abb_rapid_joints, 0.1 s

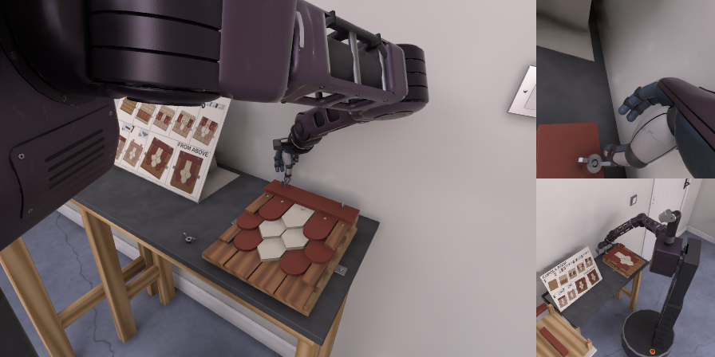R joints 76 48 -111 78 79 -21 11, 571 -223 79, 0 0 -100, 88 47 0, 39, tips 14 16 104, 20 68 105, 5 68 105, -9 33 56, -19 33 49. Torso joints 767. Base. Camera -153 -272 475, 86 11 -50, 16 -98 6
MoveAbsJ [76.5,48.0,-110.5,77.8,79.4,-21.4,10.6], vmax, fine, tool0;
g_MoveTo 39.1;
Set_thumb [13.6,16.1,104.5];
Set_index [20.0,67.7,105.3];
Set_middle [5.3,68.0,105.3];
Set_ring [-8.5,33.5,55.5];
Set_little [-18.5,33.5,49.4];
Set_torso [767.1];
Set_base [0.0,0.0,0.0];

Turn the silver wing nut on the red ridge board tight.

MoveAbsJ [76.4,49.6,-110.6,78.9,79.8,-21.1,9.6], vmax, fine, tool0;
g_MoveTo 43.5;
Set_thumb [8.6,11.1,104.5];
Set_index [20.1,67.7,105.4];
Set_ring [-8.5,33.5,55.6];
Set_little [-18.4,33.5,49.5];
Set_base [-0.1,0.0,0.0];
